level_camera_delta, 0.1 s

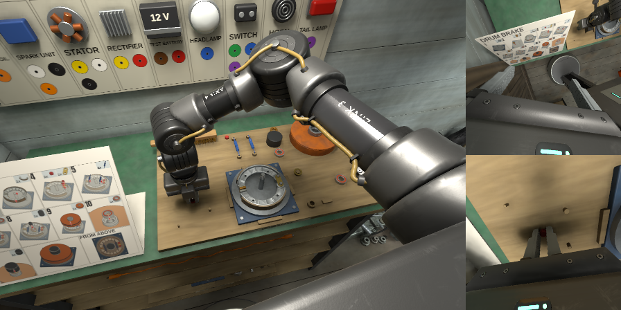R -120 597 327, 0 100 0, 98 0 22, 14. L -426 133 123, 9 97 20, 96 -4 -26, 110. Base. Head -18 50. Camera 629, 0 77 64, 100 0 0

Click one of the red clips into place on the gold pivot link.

R514479503500499500486 L500500500
